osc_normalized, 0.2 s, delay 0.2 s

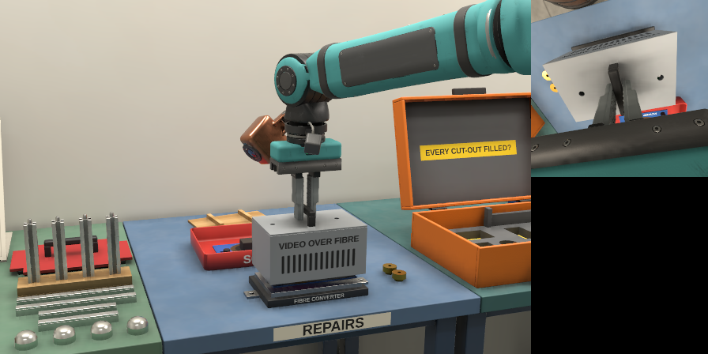R 579 113 141, 0 0 -100, 17 99 0, 11. Camera -357 670 454, 87 -45 -23, -46 -89 0

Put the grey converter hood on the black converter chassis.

[0.003, 0.008, -0.020, 0.000, 0.000, 0.000, 1.00]
